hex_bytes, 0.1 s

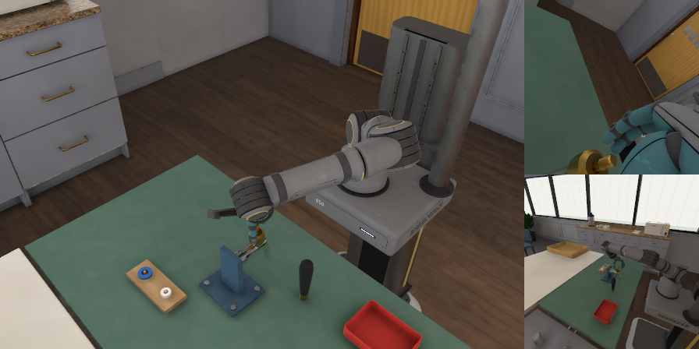R -9 758 726, 0 100 0, 21 0 98, 45, tips 13 10 104, 20 68 106, 5 68 106. Base. Camera 899, 0 64 77, 100 0 0

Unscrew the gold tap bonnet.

7FD8078148008008008B780181A8018047DD8008007D1801800800800
